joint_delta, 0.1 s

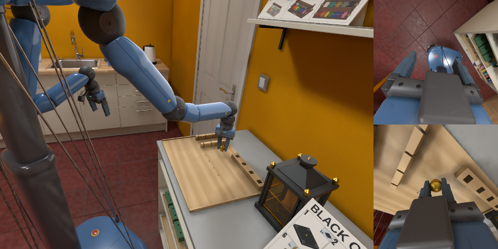R joints 19 32 53 0 -85 -32, 585 -391 56, 0 0 -100, 23 -97 0, 29. L joints 6 -27 138 0 -99 0, 303 239 157, 20 2 -98, 10 -99 0, 94. Torso joints 831. Base. Camera -267 -736 671, 72 50 -48, 59 -80 6

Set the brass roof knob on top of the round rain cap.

R532520511500469392471 L499500500500500501500 B500500500
